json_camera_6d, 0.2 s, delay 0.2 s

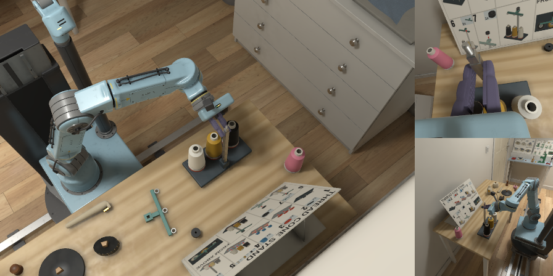R 44 -17 1131, 55 83 3, -80 54 -28, 11. Base. Camera 1228, -1 -47 -88
{"arm": {"position": [0.044, -0.017, 1.131], "rotation": [0.247, -0.126, -0.961, -0.798, 0.536, -0.276], "gripper": 0.011}, "base": [0.000, 0.000, 0.000]}

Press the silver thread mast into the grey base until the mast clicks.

{"arm": {"position": [0.044, -0.017, 1.131], "rotation": [0.247, -0.126, -0.961, -0.798, 0.536, -0.276], "gripper": 0.028}, "base": [0.000, 0.000, 0.000]}
